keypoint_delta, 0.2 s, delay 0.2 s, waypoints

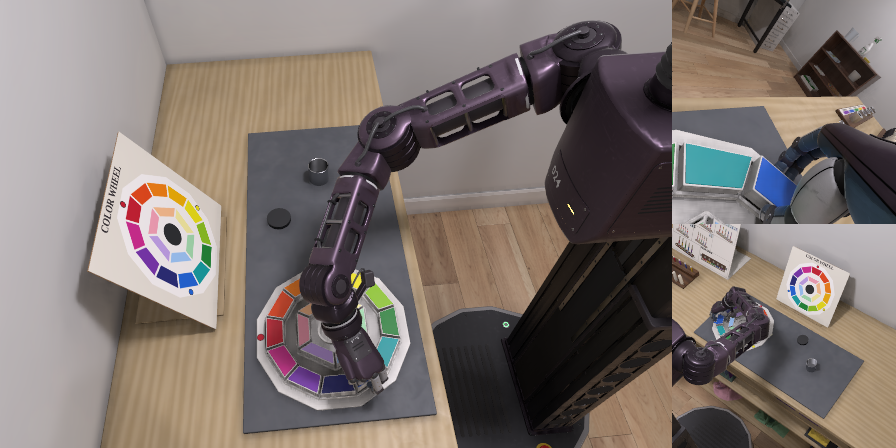R 39 852 305, 1 100 0, 56 -1 -83, 27, tips 12 20 104, 20 59 105, 5 59 105, -9 36 47, -18 35 43. Base. Camera 893, -1 81 59, 100 2 0

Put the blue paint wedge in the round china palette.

R501508500507500488491500512t502512497i499494498m500494498r501498501l500500500 B500501500
